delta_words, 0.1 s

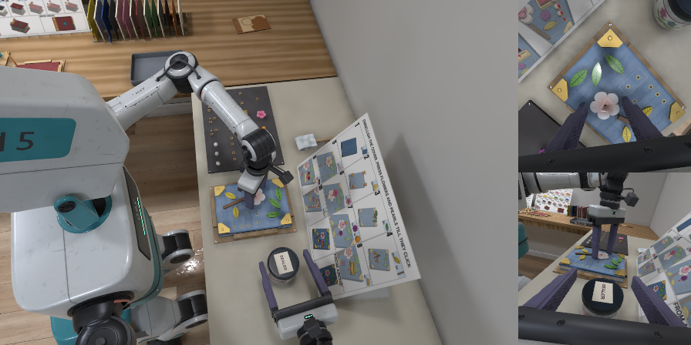R 90 803 201, -26 31 92, 96 0 28, 105. L 19 863 414, 0 100 0, -45 0 -89, 67. Base. Camera 898, 3 87 49, 100 -3 0

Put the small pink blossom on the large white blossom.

R tipaway 0 L right 0 tipaway 0 open 1
